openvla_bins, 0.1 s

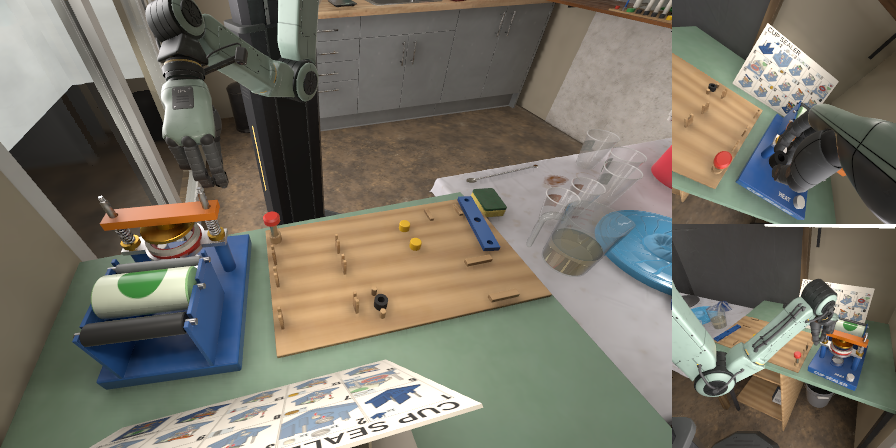R -228 -95 597, 2 73 69, 14 68 -72, 14, tips 19 39 148, 32 75 150, 7 69 149, -14 52 67. Camera 1328, -1 -72 -69

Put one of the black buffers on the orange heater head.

113 125 118 129 137 136 0 128 128 128 128 128 128 128 128 128 128 128 128
